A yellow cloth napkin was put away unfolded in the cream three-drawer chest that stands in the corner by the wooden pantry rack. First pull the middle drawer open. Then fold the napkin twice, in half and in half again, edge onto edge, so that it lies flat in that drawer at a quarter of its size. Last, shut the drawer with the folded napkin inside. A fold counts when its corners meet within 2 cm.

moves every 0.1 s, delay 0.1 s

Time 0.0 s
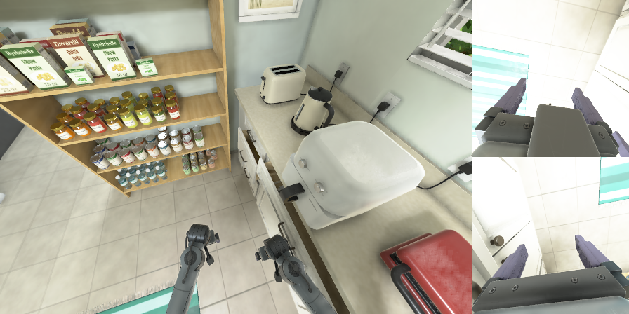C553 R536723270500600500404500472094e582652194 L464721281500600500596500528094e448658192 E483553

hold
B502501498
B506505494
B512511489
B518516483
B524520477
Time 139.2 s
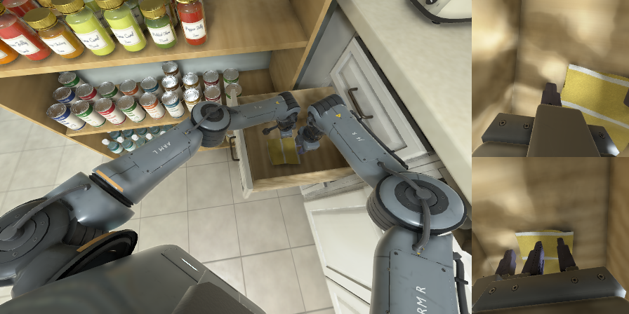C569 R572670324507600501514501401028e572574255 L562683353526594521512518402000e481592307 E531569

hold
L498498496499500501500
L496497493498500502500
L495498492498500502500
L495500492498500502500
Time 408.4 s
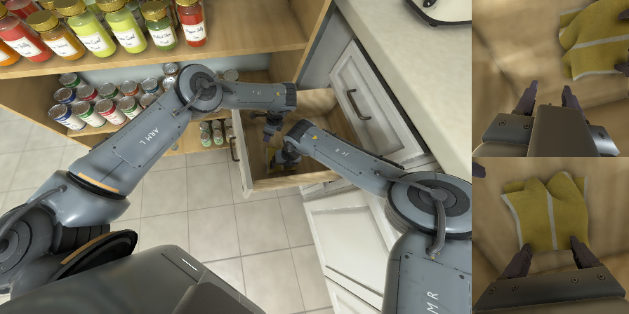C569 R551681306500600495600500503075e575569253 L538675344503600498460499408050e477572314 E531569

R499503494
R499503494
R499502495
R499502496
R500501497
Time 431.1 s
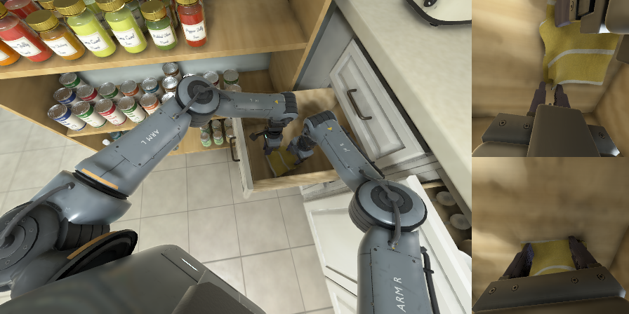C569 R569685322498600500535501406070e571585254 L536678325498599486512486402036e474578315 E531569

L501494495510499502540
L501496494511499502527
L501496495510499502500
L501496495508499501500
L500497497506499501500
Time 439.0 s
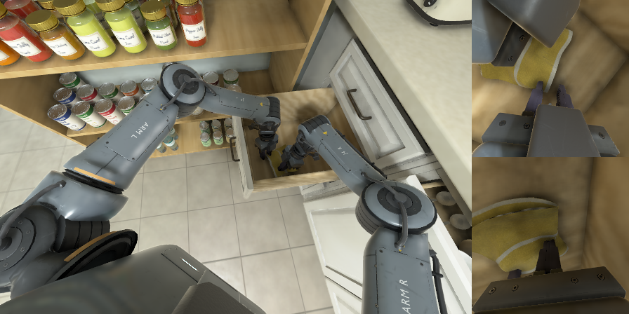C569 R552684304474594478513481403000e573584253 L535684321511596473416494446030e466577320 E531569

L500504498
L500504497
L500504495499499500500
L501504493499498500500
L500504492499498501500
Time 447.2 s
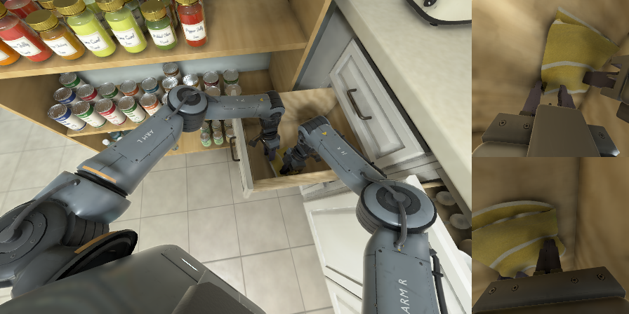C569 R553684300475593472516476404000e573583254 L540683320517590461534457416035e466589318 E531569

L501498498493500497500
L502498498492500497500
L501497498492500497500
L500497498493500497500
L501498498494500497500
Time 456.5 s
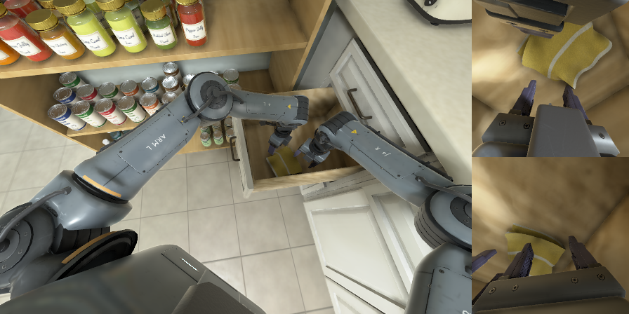C569 R576673312500600500575500434070e585566247 L546677329501600491428494431056e482573310 E531569

R501500498500495500500 L501500502502516499500
R500499499500495500500 L502499501502517499500
R501500498500496499500 L503499502502516498500e500500501
R500500499500496500500 L502500502502513499500
R500500499500497500500 L500501501501509499500
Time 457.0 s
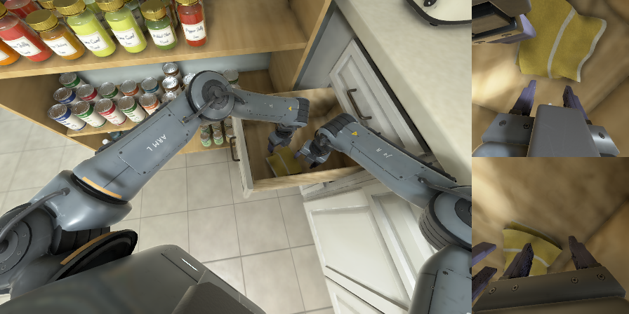C569 R576673311500600500581500441070e585565247 L546677330501600495411498455056e483571310 E531569

L501500500500505499500
hold
hold
hold
L504500497499500499480
L510501494497499498500
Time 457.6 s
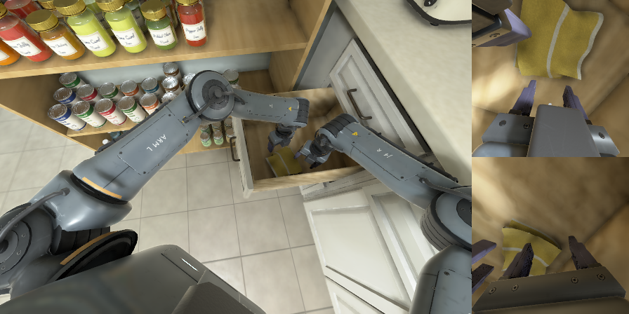C569 R576673311500600500581500442070e585565247 L547677329502600494409499459056e483571310 E531569

L515502491494499497500
L519503488493499497500
L518503488493499497500
L516504489494499497500
L510507494
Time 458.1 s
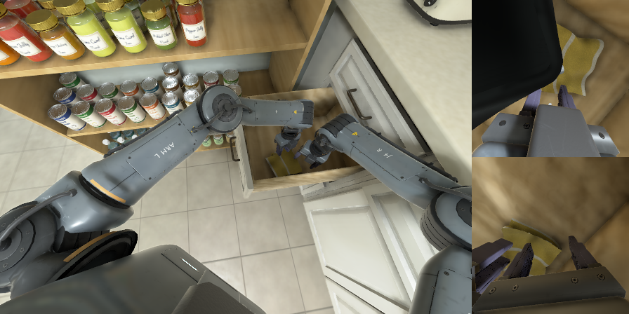C569 R576673311500600500581500442070e585565247 L556678323508598482410499457036e488577305 E531569

L504510497499500499500
L502511498
L501511498
L501510498
L500509499
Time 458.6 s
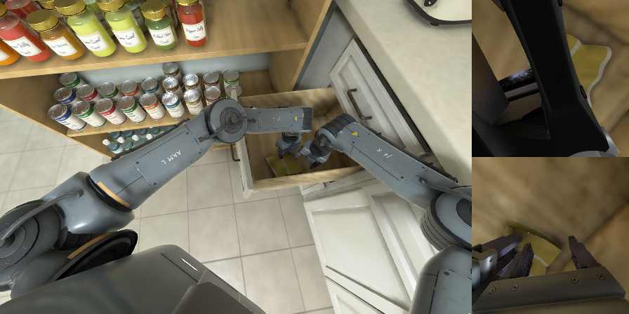C569 R576673311500600500581500442070e585565247 L558684322508598481410500457036e490582302 E531569

L498506502
L496503505500501500500
L493503509
L490503511501501501500
L489503511502502501500
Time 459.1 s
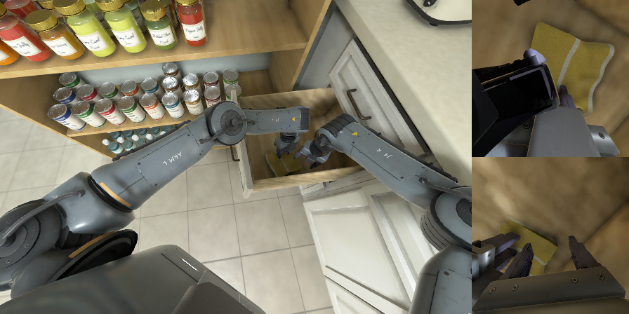C569 R576673311500600500581500442070e585565247 L556685325508598482409500458036e490583302 E531569

L489503511
L489503512501501501500
L489502512501502501500
L490501510501502501500
L491499509501501501500
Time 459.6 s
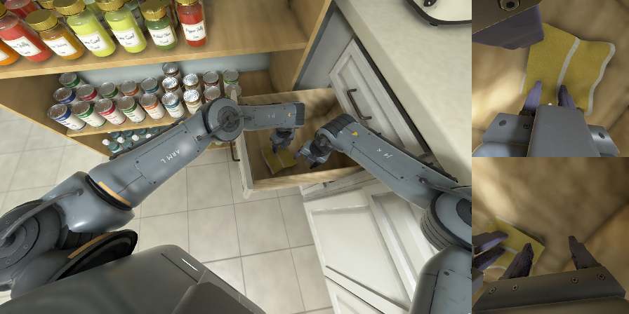C569 R576673311500600500581500442070e585565247 L551685331507598483408500462036e488582304 E531569

L493494507502500502500e497496502
L495489505503500502520e497493504
R500500500 L497487504504500502500e496490504
L496489505504500502500
L494493507505500502500
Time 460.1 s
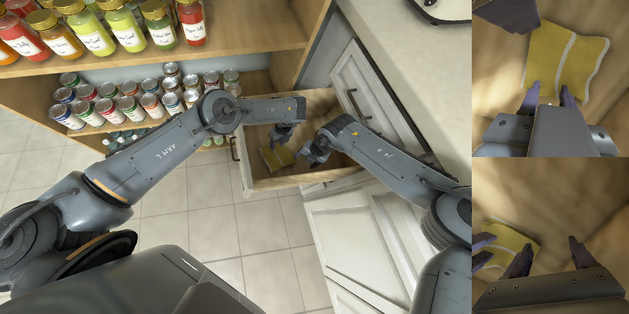C569 R576673311500600500581500442070e585565247 L549680334504599489408499462055e486578307 E531569

L492496508506499503500
L492496509507499503500
L493497509507499503500e498499502
L494498507505499503500
L495499505504500502500
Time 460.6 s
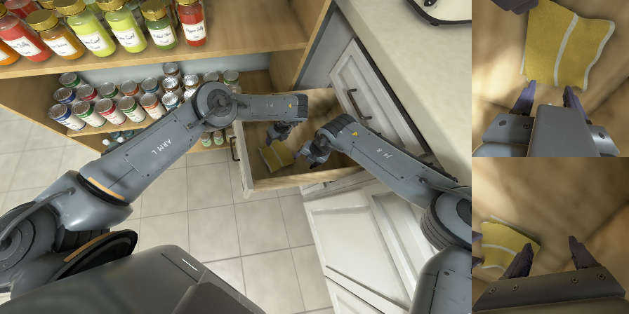C569 R576673311500600500581500442070e585565247 L544678339498600501408499460056e485576308 E531569

L497499503
hold
hold
L501500499
hold
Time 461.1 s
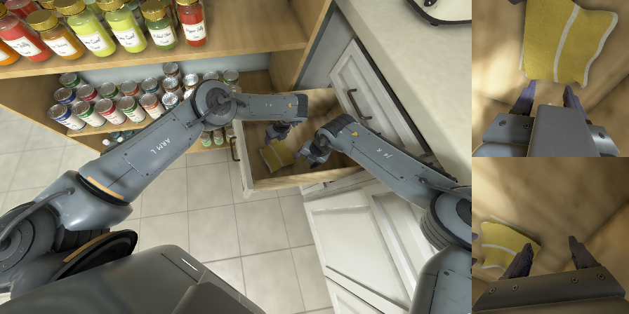C569 R576673311500600500581500442070e585565247 L544677339498600503408499460056e484575308 E531569

hold
L500503499
L500507499
L500510498
L500512498
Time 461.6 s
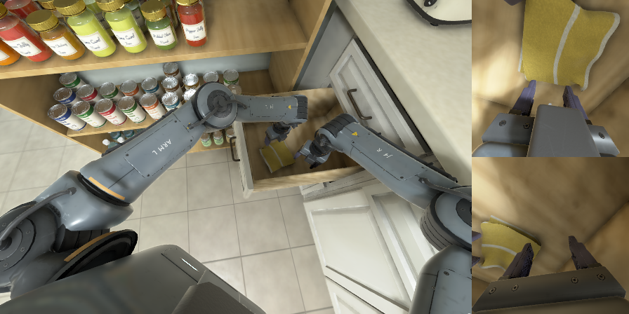C569 R576673311500600500581500442070e585565247 L544680339498600503408499460056e485577308 E531569

L500512498
L500510499
L500508500e502511497
L501507500
L500506499
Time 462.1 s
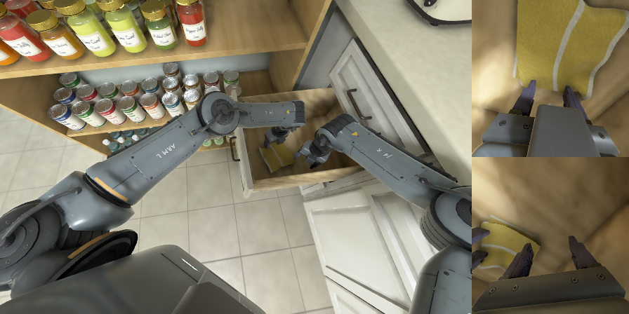C569 R576673311500600500581500442070e585565247 L544685339498600503408499460056e486583306 E531569

L500505499
hold
L499505499500500501494
hold
hold
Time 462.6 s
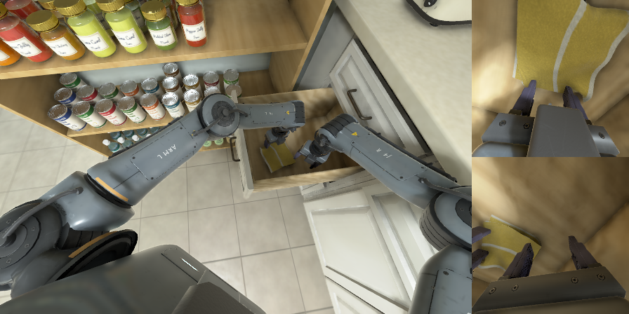C569 R576674311500600500581500442070e585566247 L545686339499600503408500461050e486583306 E531569

hold
hold
hold
L497505498500500501494
hold
hold
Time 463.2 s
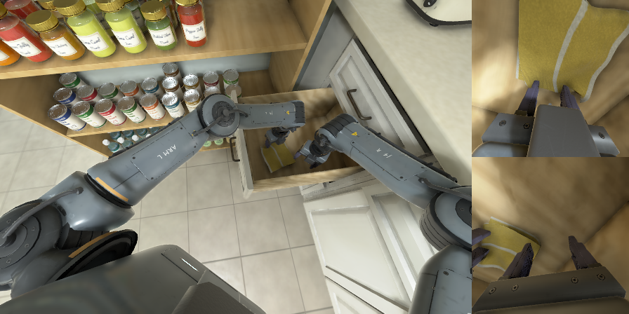C569 R576673311500600500581500442070e585565247 L545685339499600503408500461044e486583306 E531569

hold
L497505498500500501494
hold
L496505497
hold
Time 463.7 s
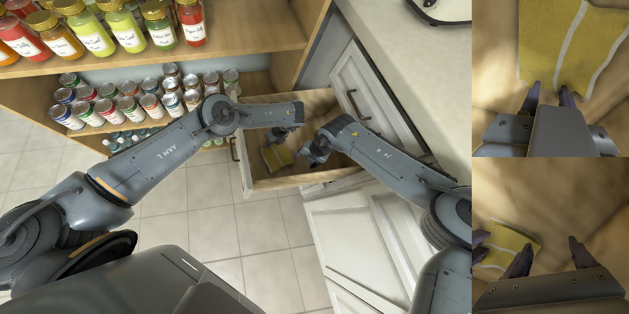C569 R576673311500600500581500442070e585565247 L544686339499600503408500460039e485583306 E531569

L496505497500500501493
hold
hold
hold
L497505497500500501493
hold
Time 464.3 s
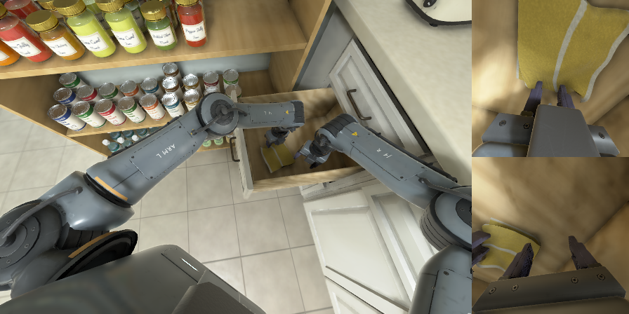C569 R576673311500600500581500442070e585565247 L544686339499600503408500460027e485583306 E531569

hold
L497505497
L496505497499500501494
hold
hold
hold
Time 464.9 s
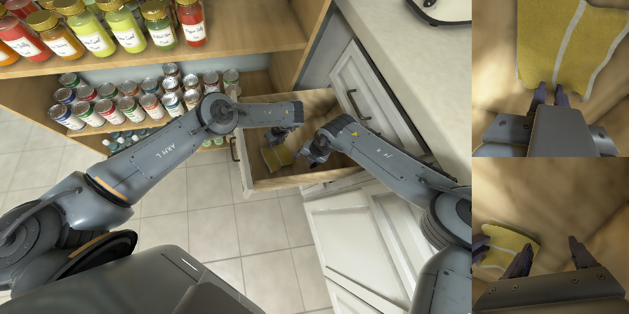C569 R576673311500600500581500442070e585565247 L544686339499600503408500460021e485583306 E531569

L497504497500500501493
hold
hold
L497504498
L497504498500500501493
L497504498500500501493
